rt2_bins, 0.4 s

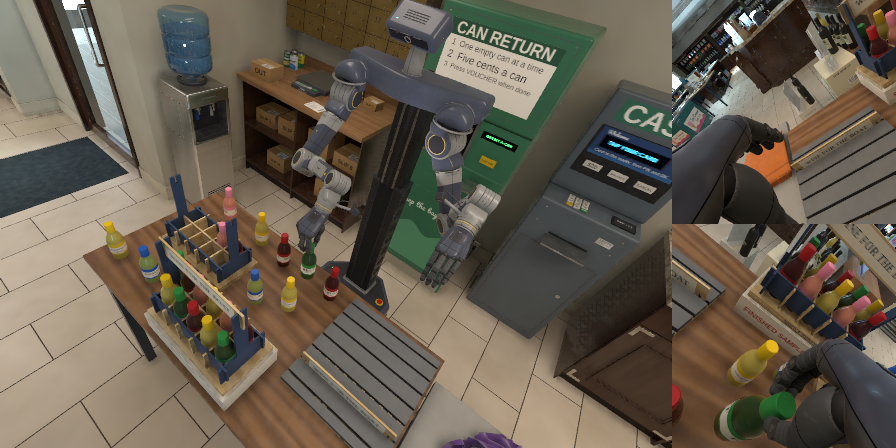R 503 40 200, 0 0 -100, 100 1 0, 19, tips 16 27 124, 24 61 125, 6 62 126, -10 42 56, -22 41 51. L 424 411 347, 24 1 -97, -97 -4 -24, 96, tips 15 12 123, 21 -106 124, 4 -106 125, -13 -107 122, -28 -104 102. Base. Camera 1110 487 1013, -63 -38 -67, -63 76 15

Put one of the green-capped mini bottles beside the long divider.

0 129 128 162 128 128 128 244 128 128 128 128 128 128 128 128 128 128 128 128 128 128 128 128 128 128 128 128 128 0 128 128 128 128 128 128 128 128 128 128 128 128 128 128 128 128 128 128
